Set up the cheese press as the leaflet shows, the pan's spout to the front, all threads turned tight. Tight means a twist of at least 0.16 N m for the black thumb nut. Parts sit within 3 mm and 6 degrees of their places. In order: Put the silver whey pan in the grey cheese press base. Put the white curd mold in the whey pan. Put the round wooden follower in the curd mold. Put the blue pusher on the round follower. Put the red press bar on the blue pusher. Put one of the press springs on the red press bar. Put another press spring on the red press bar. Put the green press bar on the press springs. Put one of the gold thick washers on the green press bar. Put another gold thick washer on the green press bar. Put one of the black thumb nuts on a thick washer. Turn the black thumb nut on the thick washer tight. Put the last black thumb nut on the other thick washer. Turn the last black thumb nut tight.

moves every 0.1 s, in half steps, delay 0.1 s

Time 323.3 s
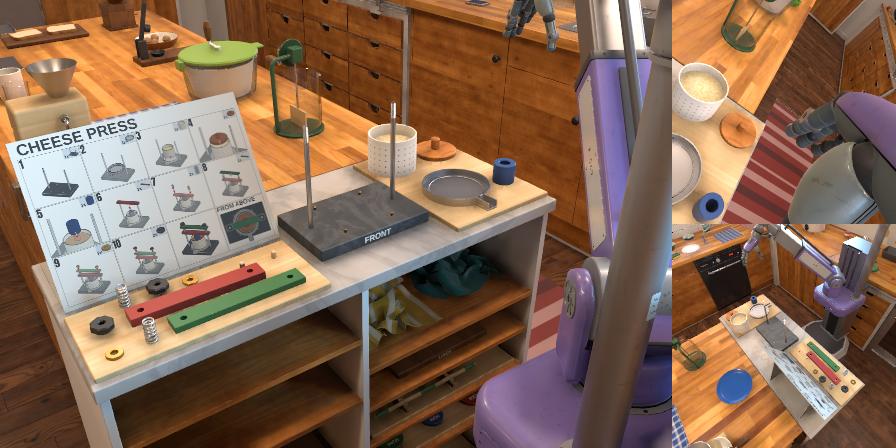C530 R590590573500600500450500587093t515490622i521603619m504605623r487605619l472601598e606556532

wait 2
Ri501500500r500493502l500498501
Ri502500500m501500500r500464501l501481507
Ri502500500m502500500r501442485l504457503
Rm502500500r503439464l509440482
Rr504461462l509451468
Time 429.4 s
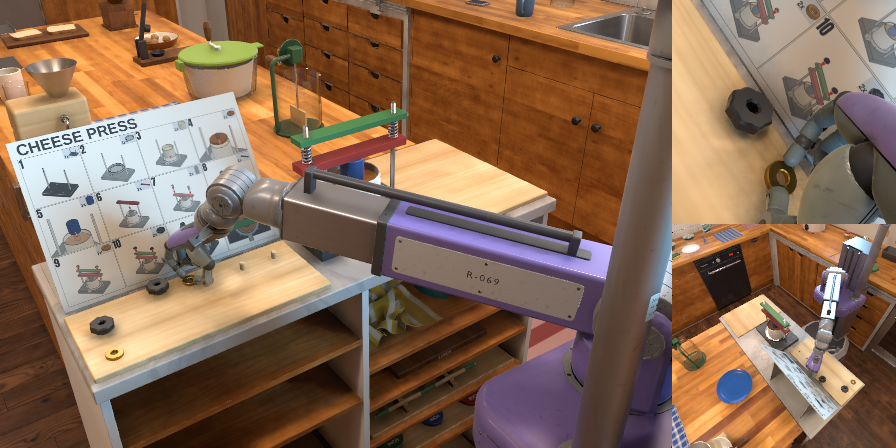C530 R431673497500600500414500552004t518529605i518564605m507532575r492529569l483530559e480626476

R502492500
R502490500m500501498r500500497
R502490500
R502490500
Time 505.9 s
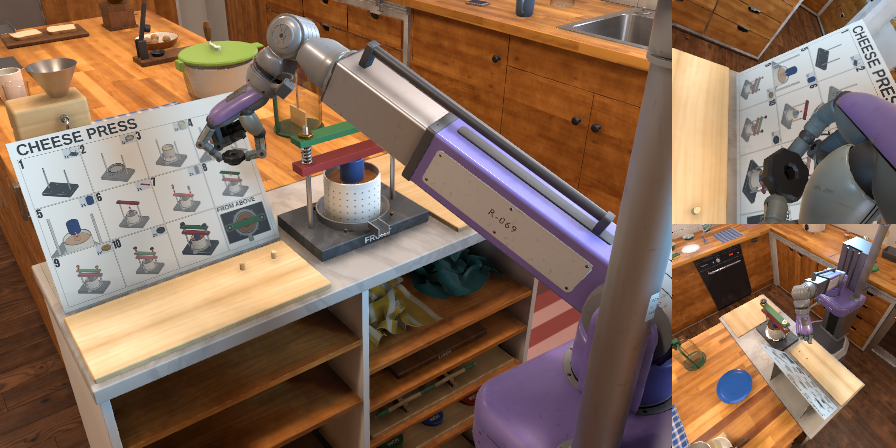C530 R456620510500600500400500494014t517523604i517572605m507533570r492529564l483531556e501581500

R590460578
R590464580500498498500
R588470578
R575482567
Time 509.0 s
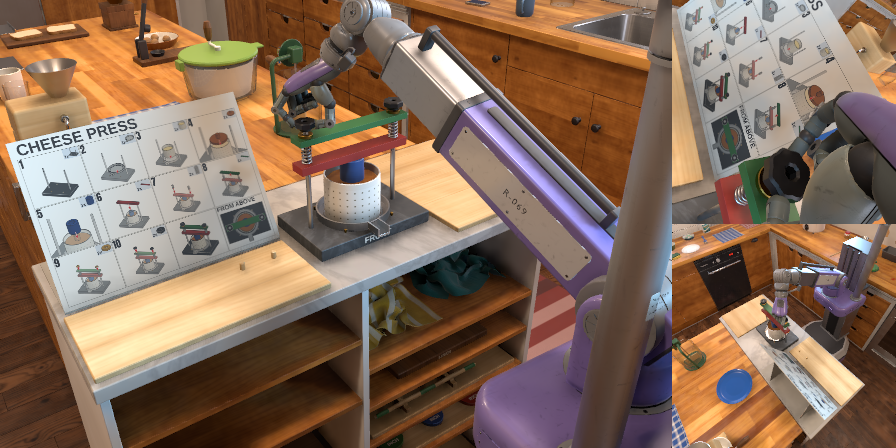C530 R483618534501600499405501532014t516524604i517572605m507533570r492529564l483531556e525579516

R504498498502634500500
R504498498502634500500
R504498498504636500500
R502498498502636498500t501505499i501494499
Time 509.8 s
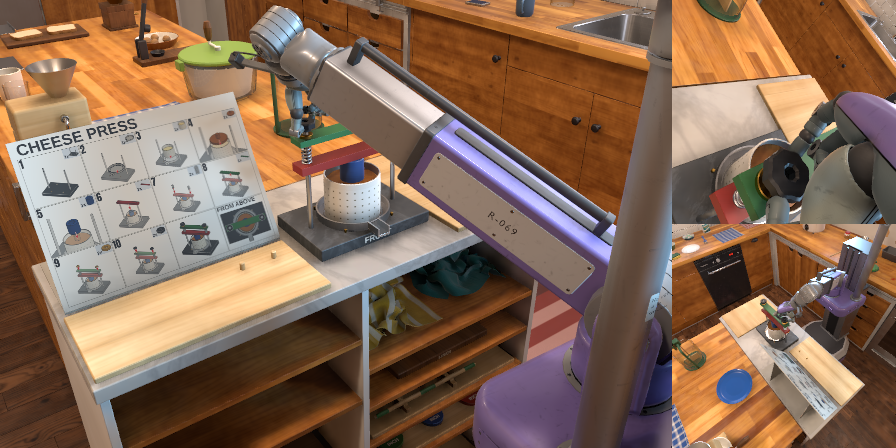C530 R484618533499600500548500588016t515523604i517574605m507533570r493529565l483531557e496578495

R502498500498460498500i500501499r500500499
R502500502498406500500t500497501i500503499
R504500502498374500500t499496502i499504500
R504498502500366500500
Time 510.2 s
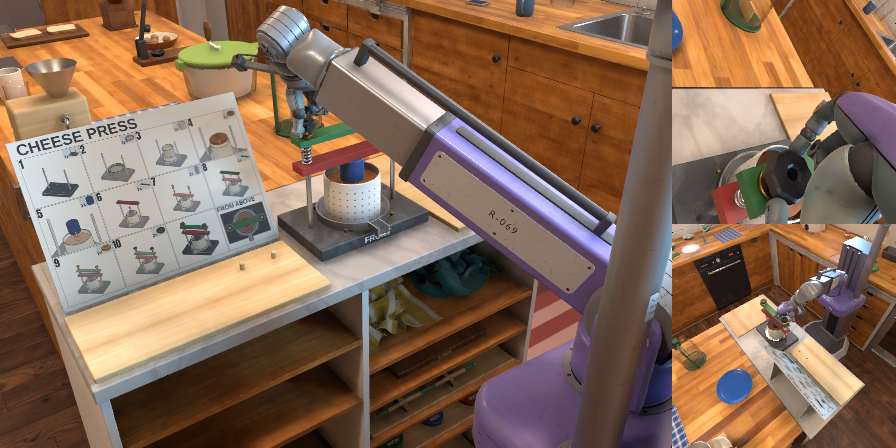C530 R483618534500600499518501598019t515521605i517576604m507533570r493529565l483531557e498579494

R504496502500364502500t500498501i500501501m500500504r500500502l500500502
R502498502500364502500m500501510r499501507l500500504
R502498502500366504500t501500500m500502511r499501506l499500509
R502498502500366504500t502501499i500499500m499504513r499502511l499501512
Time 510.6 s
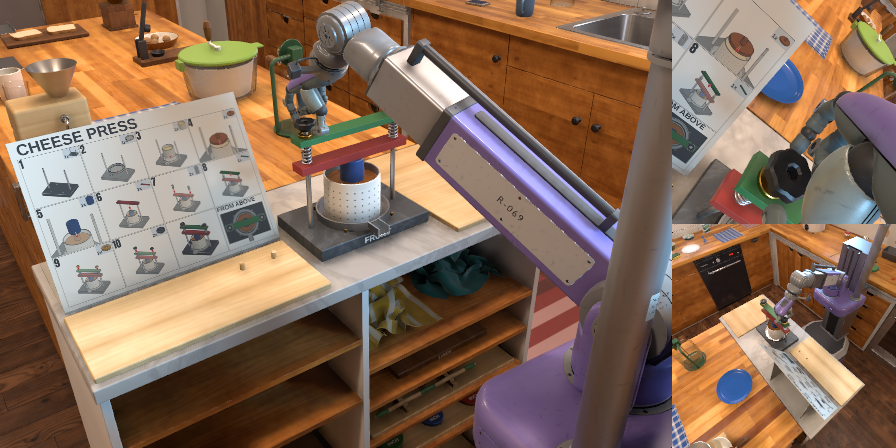C530 R484618534502600499435502576022t515518606i517578605m507533577r492529569l483531560e518580499

R502496504498366504500t502504498i500495500
R502496504498372502500t501504498
R502496504498414502500t500504498i500495500
R502496502498460502500t500505499i500500499
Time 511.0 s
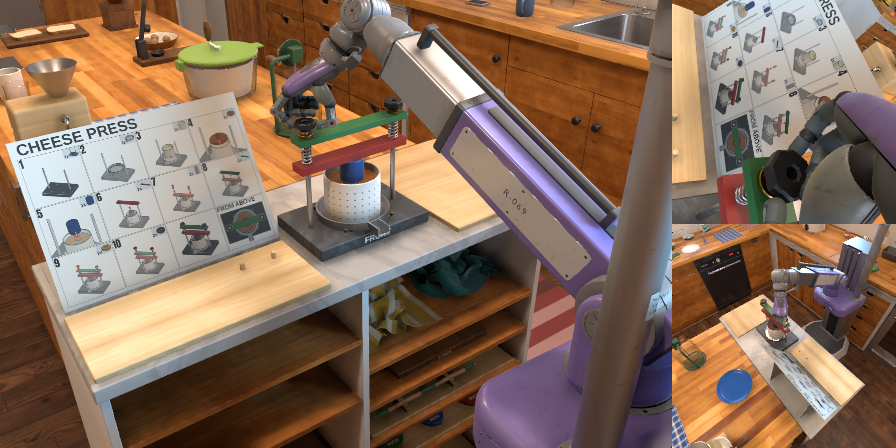C530 R483618534501600501400501502019t517522605i517574605m506536587r492531578l482532570e525579518

Rt500502500i500498499r500500499
R504498498498506500500t500504500i501494498m501499497r500499497l501500498
R504500498500550500500t500506498i501491497m501498496r500499496l502499496
R504500498500596500500m500498496r500499496
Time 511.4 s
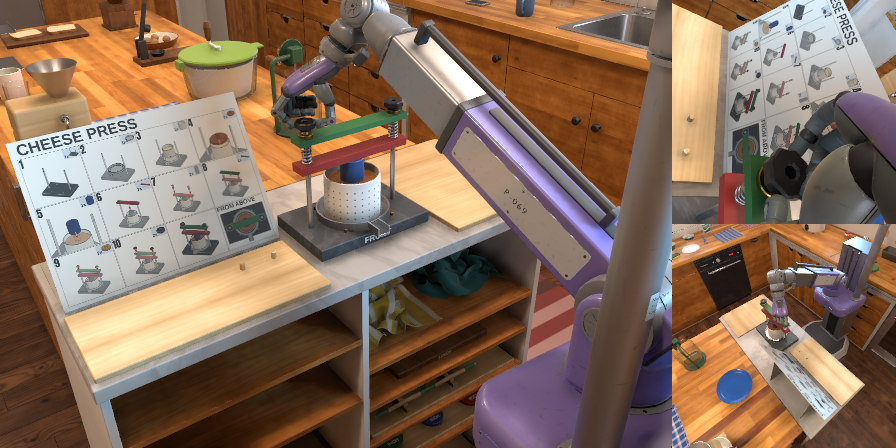C530 R483618534501600500400501497016t517523605i517573605m506536585r492531577l482532569e525579522

R504498498500626500500t501507498i501492498m500498496r500499496l502499496
R504498498502634500500m500498496r500499496l501499496
R504498498502636500500m500499496r500499496l501499496
R502498498504634500500m500499496r500499496l501499496
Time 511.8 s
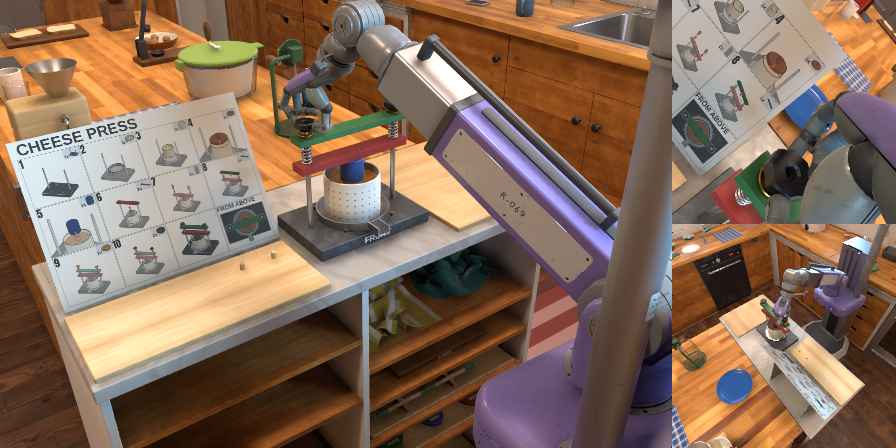C530 R484618534501600499428501570014t516524604i517572605m507533580r492529573l484531563e523580505

R502498498502634500500m500499496r500499496l501500497
R502498498502634500500t501505498i501494498
R500498498502636498500t500502499i500498499m500500501r500500501l500500501
R500498498502628498500t499500500i500501500m500501503r500501502l500500502
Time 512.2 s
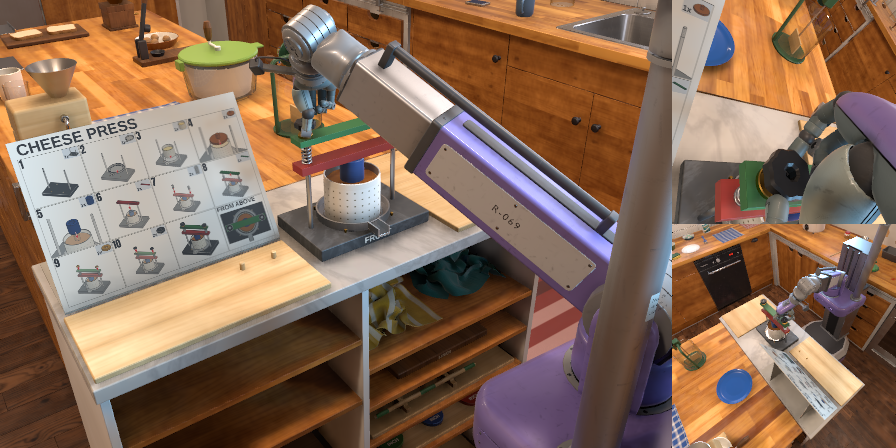C530 R484618534499600499509501600014t516523604i517572605m507532576r492528569l484530560e507579494

R500496500502588498500t500499500
R502498500500532498500i500501500
R504498500500460498500t501499501
R504498502498406498500t500497502i499503500
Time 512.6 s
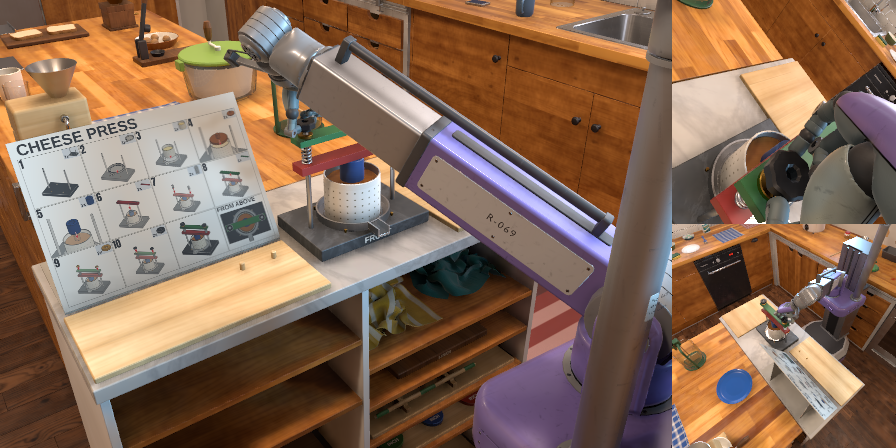C530 R483618533499600500551500586017t516522604i517575605m507533579r492529572l484530561e492578496

R504498502500374500500t499496502i499503500
R504498502500366500500
R504498502500364502500t500498500i500501500m500501502r500500502l500500503
R504498502500366502500m500502505r500501503l499500503
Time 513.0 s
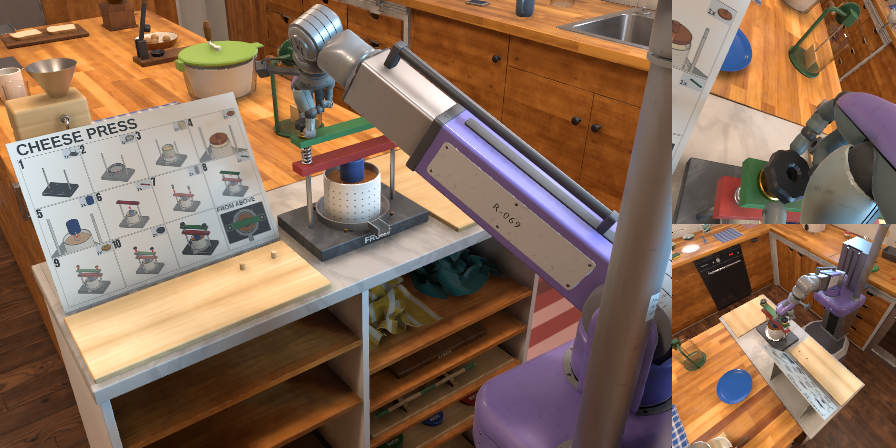C530 R484618534501600499474501596022t515519606i516577605m507533579r492529572l484530562e509579494

R502498504500366504500t501500500m500502506l499502505
R502496504500364504500t501502499i500498500m500502506r499502504l499502507
R502496504498364502500t501504498i500495500l499502506
R502496502498372502500t501504498
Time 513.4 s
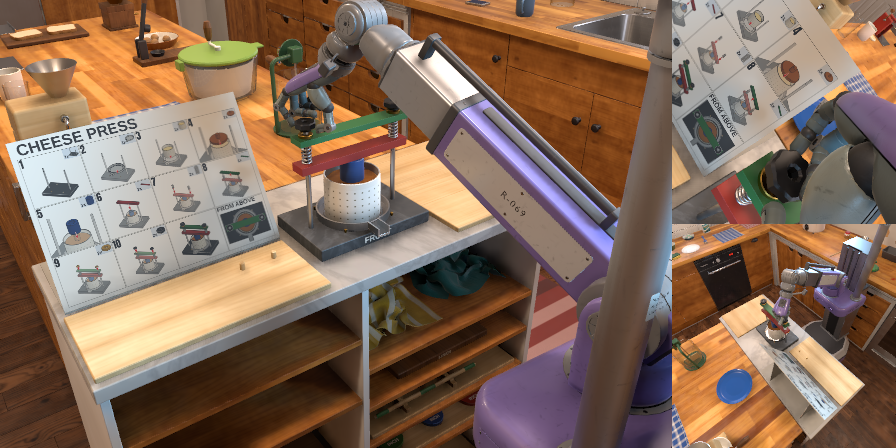C530 R484618534501600500409501540022t516519606i516577605m507536586r492531576l482531568e524580507

R502498502498414504500t501504499i501495500
R502498502t500502500i500499500
Rt500503500i501497499m500500499r500499499l501500500
R502498500498508500500t500505499i501494498m500498496r500499496l501499497
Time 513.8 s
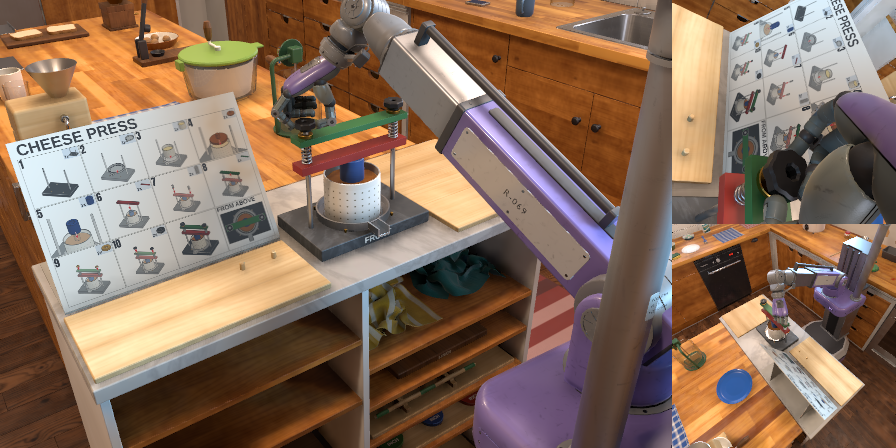C530 R483618534500600500400500493018t517523605i517574606m507536587r491532578l482532570e525579522

R504498500498550498500t500507498i501492497l502499496
R504498498500596498500m500498496r500499496
R504498498502624500500t500508498i501492497m500498496r500499496l502500496
R504498498502632500500m500498496r500499496l501499496
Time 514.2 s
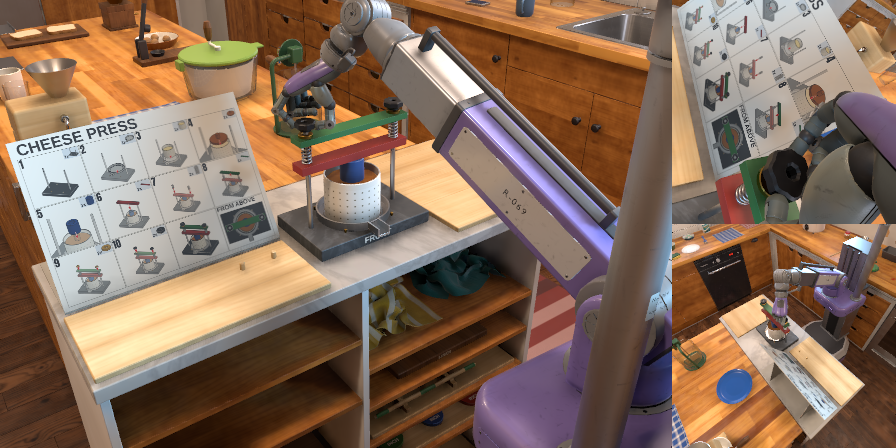C530 R484618534501600499405501532015t517524604i517573605m507534582r491530575l483531566e526579515

R504498498502636500500t501507498m500499496r500499496l501499496
R502498498502636500500m500499496r500499496l501499496
R502498498504634500500m500499496r500499496
R502496498504634500500t501505498i501494498l500500499
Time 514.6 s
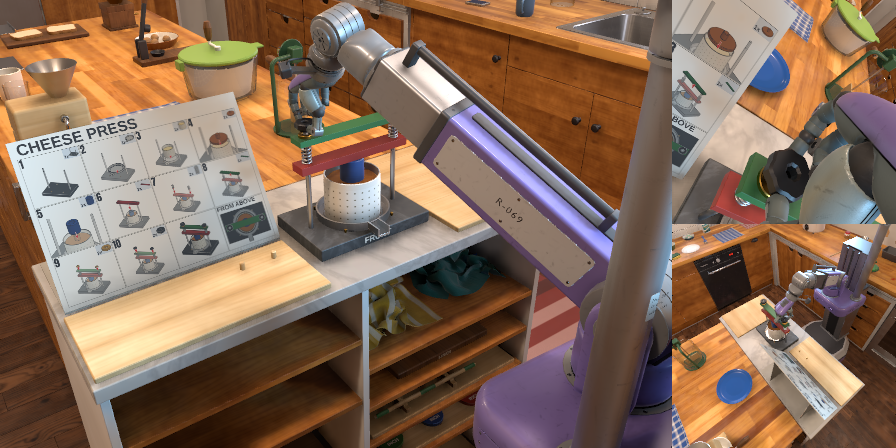C530 R484618534500600498465501594014t516524604i517572605m507532577r492529570l484530560e517580498

R500496498502636498500t500502500i500498500m500500501r500500501l500500501
R500496498502628498500t499500500i500501500m500501503r500501502l500500502
R500496500502586498500
R502498500500530498500t500499500i500501499
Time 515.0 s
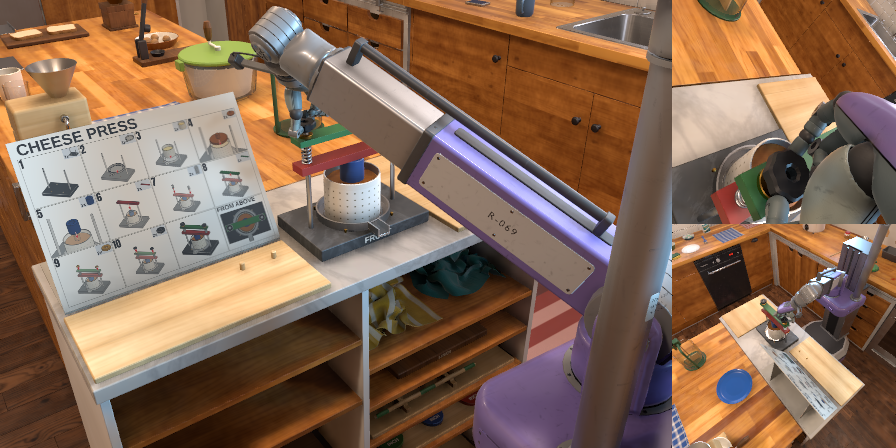C530 R483618533499600500548500588015t516523605i517574605m507532578r492529571l483530561e496579495

R504498502498460498500
R504498502498406498500t501497501i500503499
R506498501500374500500t500496502i499503500
R504500502500366502500
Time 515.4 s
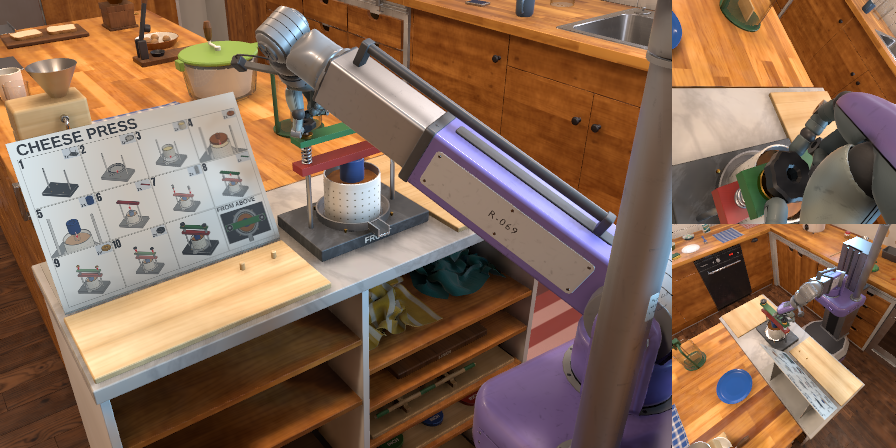C530 R483618534500600499519501598019t516521605i517576604m507533579r492530571l483530561e498579494

R504498502500364502500m500501502r500500501l500500502
R502498502500364502500m500502505r500501503l499501505
R502498502500364502500m500502506
R502498502498364502500t501502499i500499501m500503506r500502505l499503508
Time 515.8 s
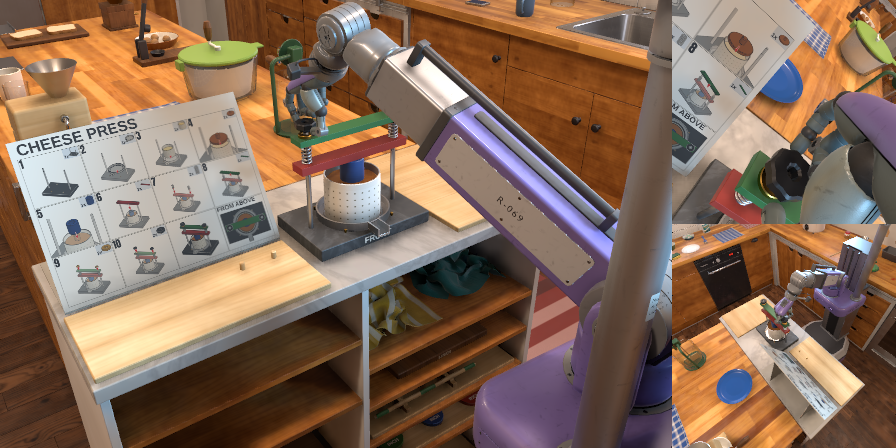C530 R484618534501600500435501576023t516518607i516578605m507534582r492530573l483530564e518580499

R502496504498366504500t501504497i500495500
R502496504498372504500t501504498
R502496504498412504500t501504498i501495500
Rt500503500i500499500
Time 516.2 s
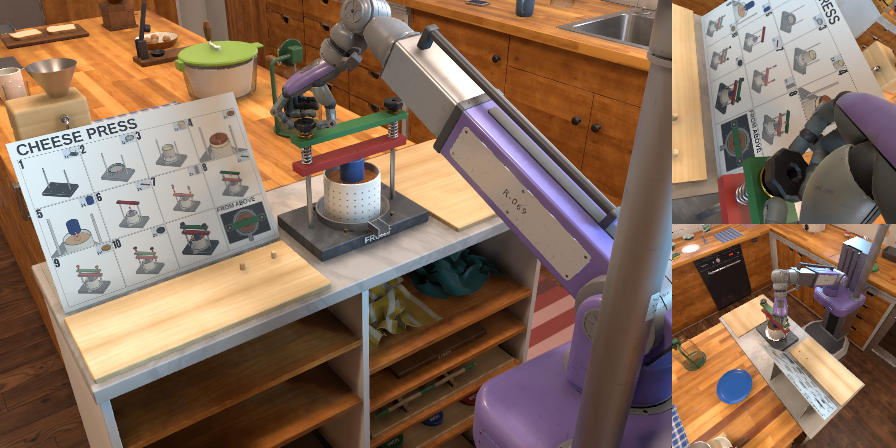C530 R483618534501600500400501502019t517522605i517574605m507536586r492532578l482533570e525579518

Rt500503500i500497499m500500499r500499499l501500500
Rt500505499i501494497m500498496r500499496l501499497
Rt500506498i501491496l501499496
R502498498500526500500i501492497m500498496r500499496l502499496
R504498498500574500500t500507498i501491497m500498496r500499496l502499496
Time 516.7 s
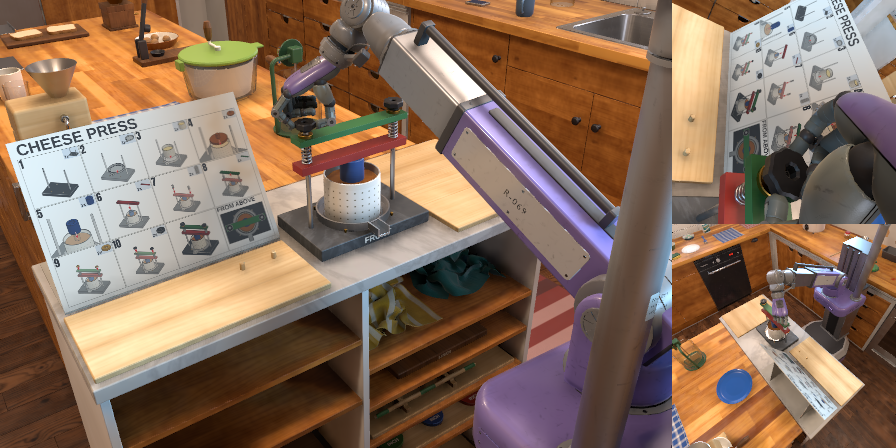C530 R483618534500600500400500493015t517524604i517573605m507535583r492531576l482532568e525579523

R504498496500614500500i501492498m500498496r500499496l501500496
R504498496502632500500t501507498m500499496r500499496l501499496
R504498498502634500500m500499496r500499496l501499496
R502498498502634500500m500499496r500499496l501500496
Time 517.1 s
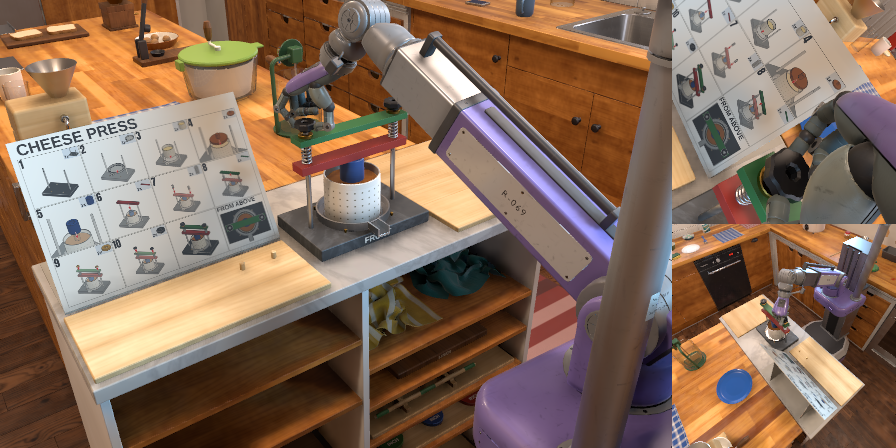C530 R484618534501600499415501552014t516524604i517572605m507533579r492530572l483531562e524580508

R502498498502634500500m500499496r500499496
R502498498504634500500t502507498m500499496r500499496
R500498498504636498500t501503499i501496499m500500499r500500499
R500498498502634498500t499500500i500501500m500501502r500501502l500500501
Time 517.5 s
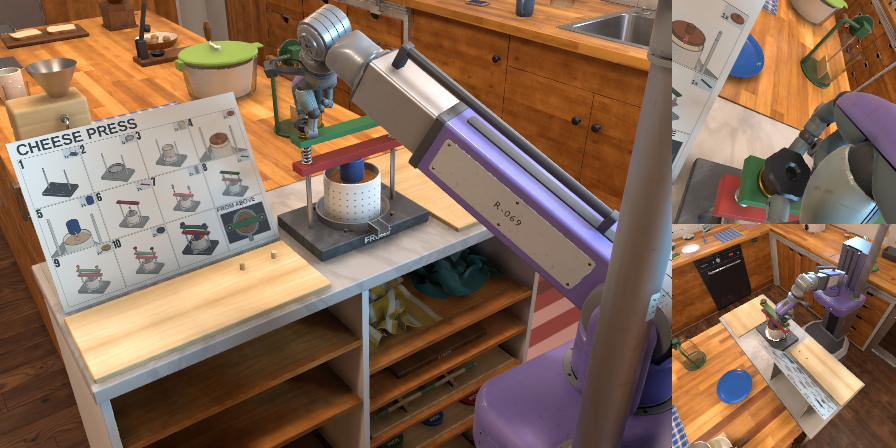C530 R484618534499600499487501599013t516524604i517572605m507532574r492529567l484531558e510580494

R500496498502608498500
R500496500500562498500t500499500
R502498502500496498500i500501500m500500501
R504498502498430498500t501498501
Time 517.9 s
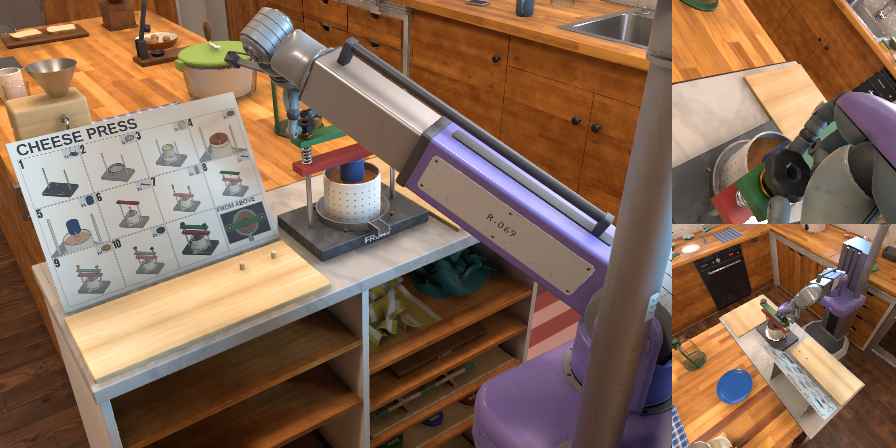C530 R483618533499600500553500585016t515523604i517574605m507533576r492530569l484531559e492579496

R506498499500386500500t500496502i499504500
R506498501500368500500t499496502i499503500
R504500502500364502500
R502498502500366502500t500499500m500501505r499501503l499501504
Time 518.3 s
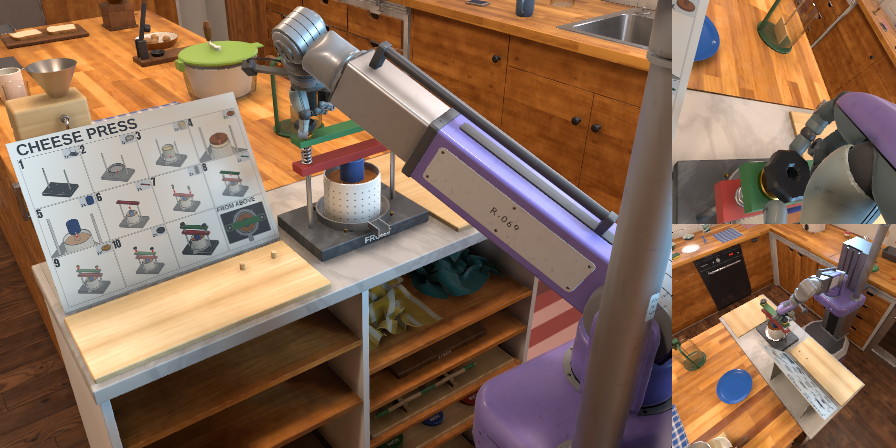C530 R484618534501600499496501600021t515519606i516577605m507533576r492530569l484531559e507580494

R502498502500366502500t501500500m500502508r499500505l499501505
R502496502500364502500m500503508r499500505l499500505
R502496504498364504500t501503499i500496500m499503506r500501506l499501509
R502496504498364504500t501504498i501495500
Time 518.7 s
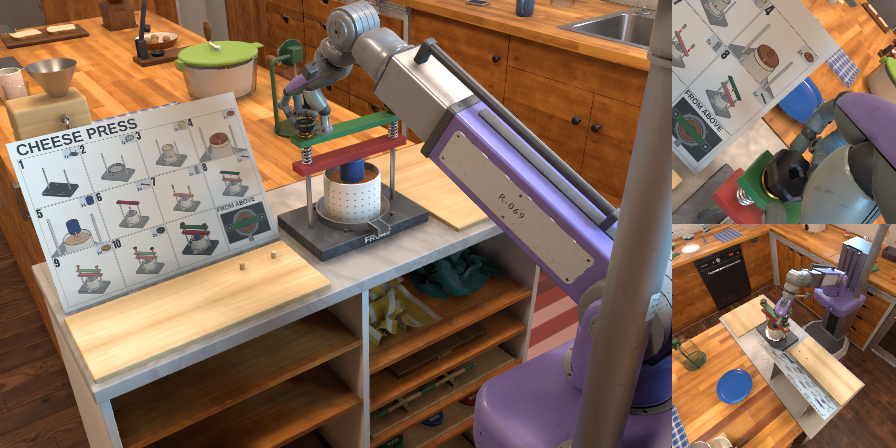C530 R483618534502600500420502560023t516518606i516578605m507534583r491530574l483531564e523580505

R502496504498392504500t501504498i501495500
R502496502498438502500t501504499i501495500
Rt500501500i500499500
R504498500t500503499i500496498m500500499r500500498l501500499
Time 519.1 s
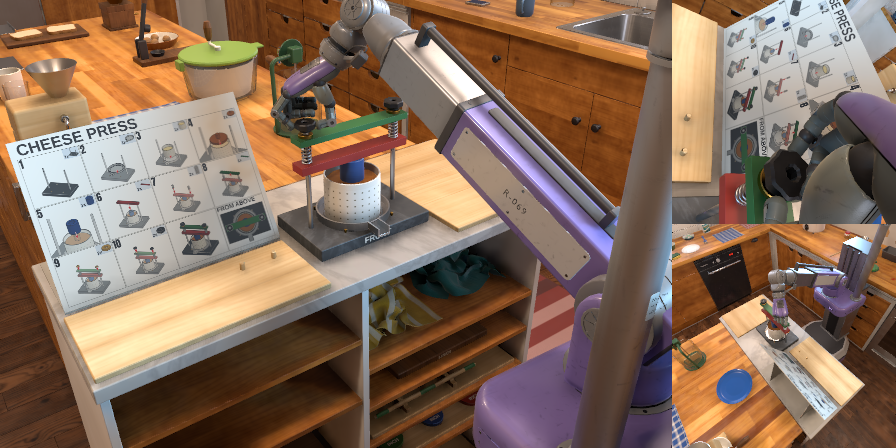C530 R483618534500600501400500494018t517522604i517573606m506536586r492531578l482532570e525579522

R504500500500526500500t500506499i501493497m501498496r500499496l501499496
R504500500500574500500t500507498i501492496l502499496
R504498498500614500500i501492497m500498496r500499496l502499496
R504498498500632500500t501507498i501492498m500498496r500499496l502500496
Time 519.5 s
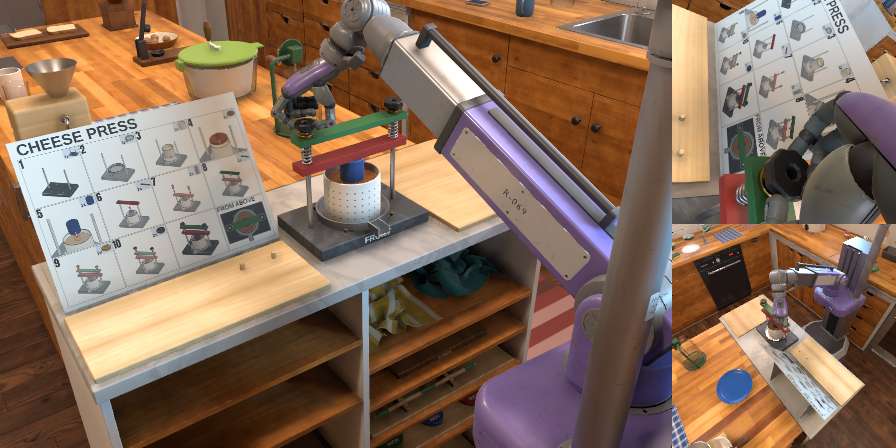C530 R483618534501600500401501511015t516523604i517572605m507535583r492531576l483531567e526579518

R504498498502634500500m500499496r500499496l501499496
R504498498502636500500m500499496r500499496l501499496
R502496498504636500500m500499496r500499496l500499496
R502498498504636500500m500499496r500499496
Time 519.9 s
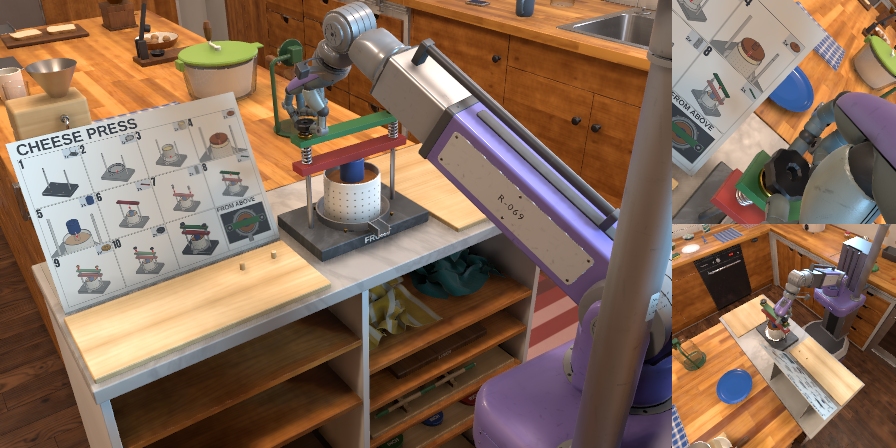C530 R484618534500600498445502584014t517524604i517573605m507533578r492529572l484530562e519580499

R502498498502634500500t500503499i500496499m500500499r500500499l501500500
R502498498502634498500t500501500i500500499m500501502r500501502l500500502
R500496498502610498500t500499500i500501500m500501503
R500496500502562498500i500501500
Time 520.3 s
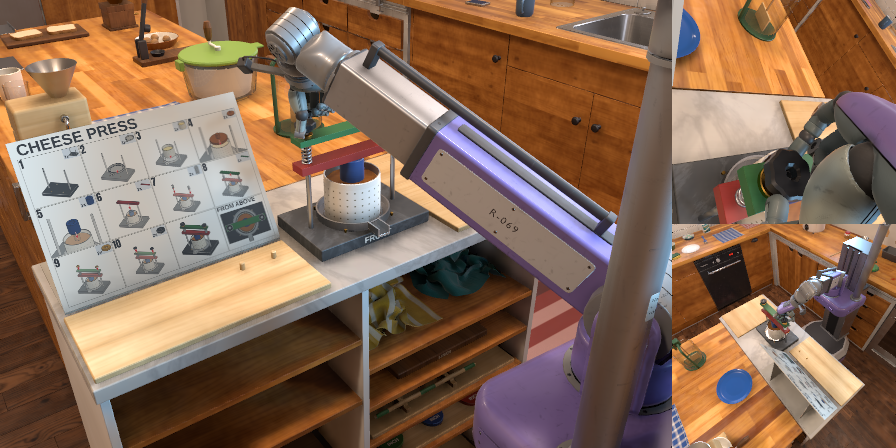C530 R484618533499600499530501595015t517523604i517573605m507533576r492529570l484530560e499579494

R502498500500494498500t500499500
R504498502498430498500t500499501i500501500
R506498501498388500500t499496502i499504500
R506498501500370500500
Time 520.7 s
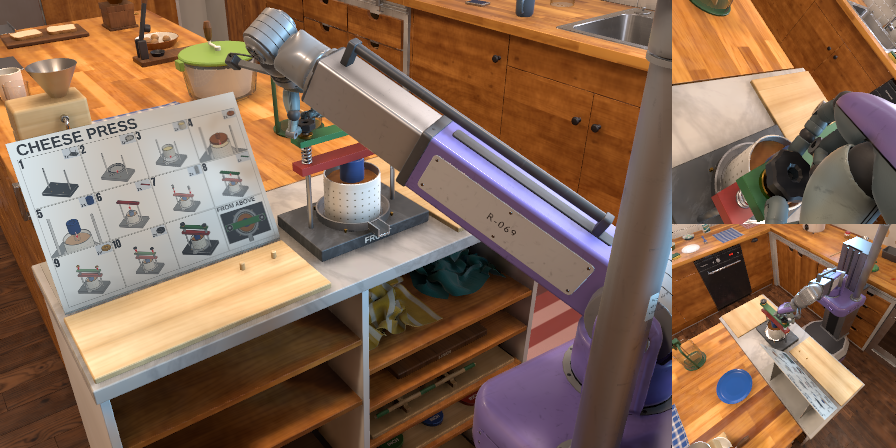C530 R483618534500600500538500593017t516522604i517575605m507533578r492530572l483530562e496579495

R504498502500366502500t499497501i500502499
R502498502500364502500t500499500m500501504r500500502l500500503
R502498502500366502500i500499500m500502506r500501503
R502498502500364504500m500502506l499502505
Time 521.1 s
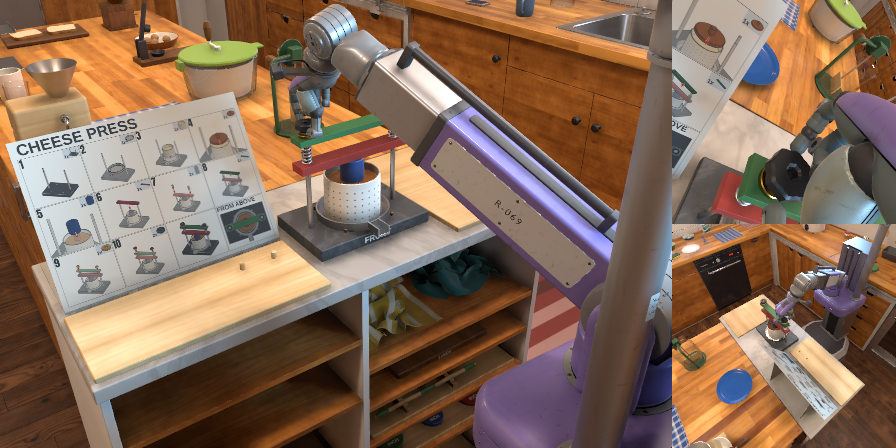C530 R484618534501600499453502588022t516518606i516578605m507533579r492530572l483530562e516580498

R502496502498366504500t501503499i500497501m500502505r499501505l499503507
R502496504498366504500t501504498i500495500
R502496504498392502500t501504498i501495500
R502496504498438502500t501504499i501495500
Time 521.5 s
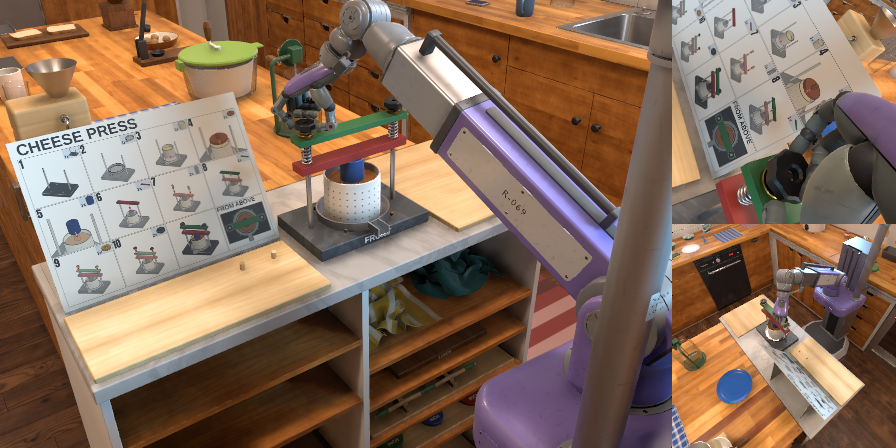C530 R483618534501600500402501520020t516521605i517575605m507536586r491531578l482532569e525580515

Rt500501500i500499500r500500499
Rt500503500i500497499m500500499r500500498l501500500
R504498500500526500500t500506499i501493497m500498496r500499496l501499496
R504500498500574500500t500507498i501491496r500499496
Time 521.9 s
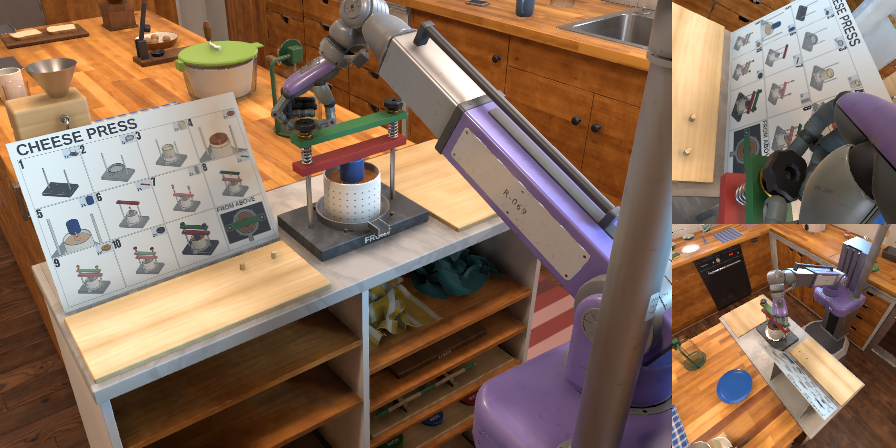C530 R483618534500600500400500493017t517522605i517574606m507536586r491531578l482532570e525579523

R504500496500614500500i501492497m500498496r500499496l501499496
R504498498502630500500t501507498m500498496r500499496l501499496
R504498498502634500500i501492497m500499496r500499496l501500496
R504498498502636500500m500499496r500499496l501500496
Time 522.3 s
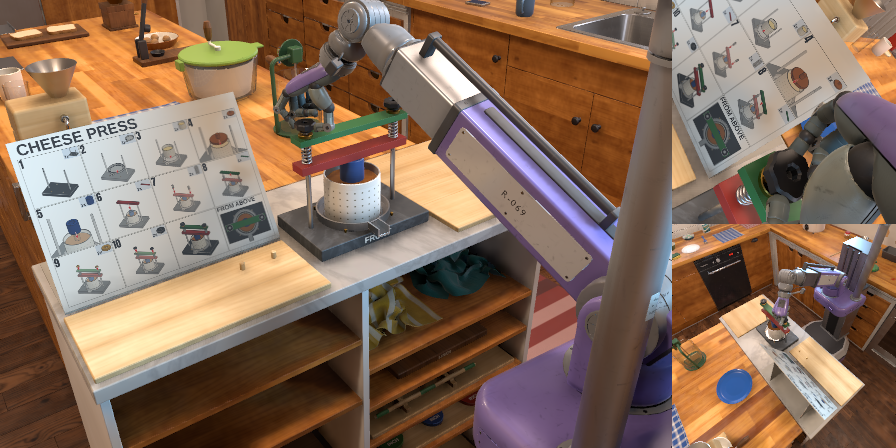C530 R484619534501600499414501552014t516524604i517572605m507533581r491530574l483531565e524580508

R502498498502634500500m500499496r500499496l501500496
R502496498504634500500m500499496r500499496l501500496
R500496498504636500500t501504499i501496499m500500499r500500499l500500499
R500498498502636498500t500501500i500501500m500501502r500501502l500500502
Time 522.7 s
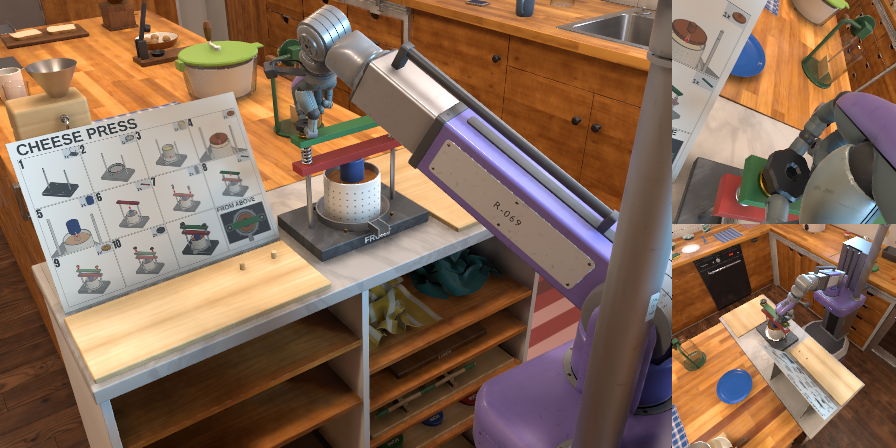C530 R484618534500600499486501599014t517524604i517572605m507532576r491529569l484531559e510580495

R500496498502610498500t500499500m500501503
R500496500502560498500
R502498500500494498500t500499500i500500499l500500501
R504498502498430498500t500499501i500501500
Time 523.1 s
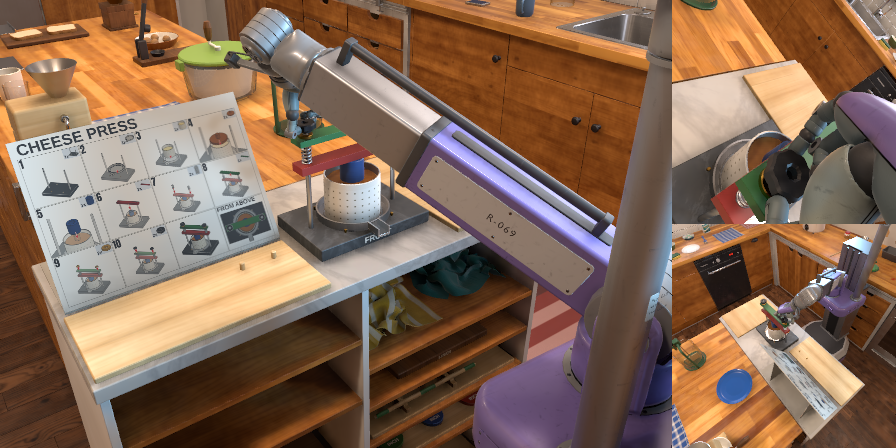C530 R483618533499600501554500584016t516523604i517574605m507533578r491529571l484531561e492579496

R506498501498386500500t499496502i499504500
R506498501500370500500
R504498502500366502500i500502500
R502498502500364502500t500499500m500501503r500500502l500500502
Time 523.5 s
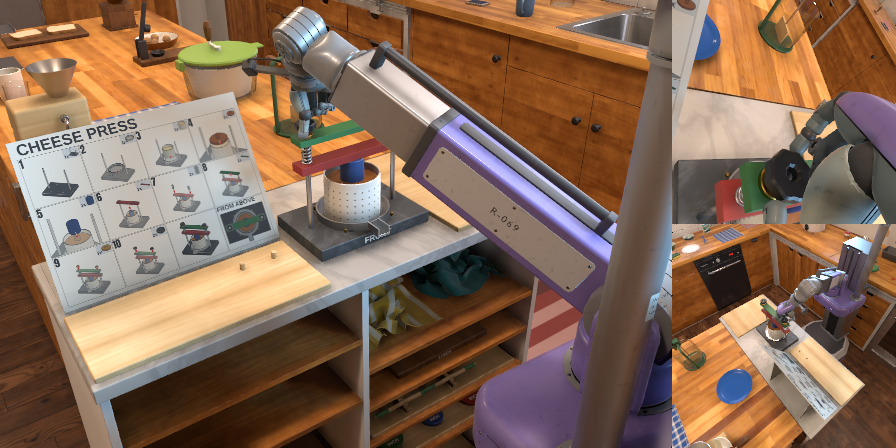C530 R484619534501600499496501600021t516519606i516577605m507533578r491530572l483531561e507580494

R502498502500366504500t501500500m500502506r500501503l499500502
R502498502500366504500m500502507r500501503l500499505
R502496504498364504500t501503498i500497500m500502506r500502505l499502508
R502496504498364502500t501504498i500495500
